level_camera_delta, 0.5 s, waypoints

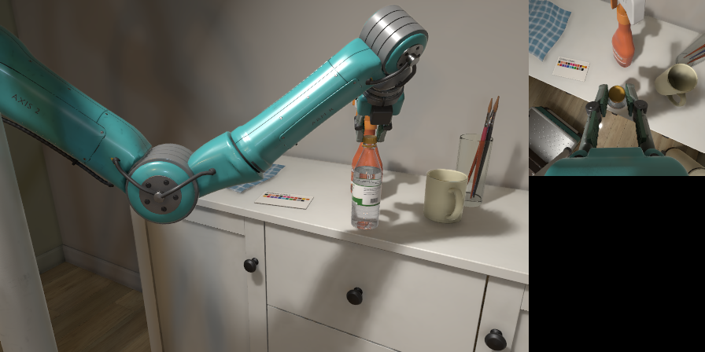R 199 190 768, 7 74 67, 99 0 -10, 27. Camera 388, -1 33 94, 100 3 0

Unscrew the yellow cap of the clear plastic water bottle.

R500500499500498500521
